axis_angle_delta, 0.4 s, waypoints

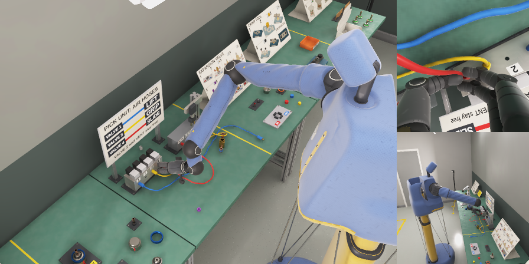R 822 -203 45, 74 -33 -58, 62 67 41, 0, tips 0 -12 157, 15 8 159, -15 -1 156. Camera 312 1094 1699, 17 -68 -71, -97 -24 0

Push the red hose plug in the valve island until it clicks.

position: 0.1 0.0 0.0; rotation: -0.07 -0.73 -0.68 0.5; thumb: 0.0 0.6 -0.1; index: 0.0 -0.5 -0.1; middle: 0.0 0.3 0.2
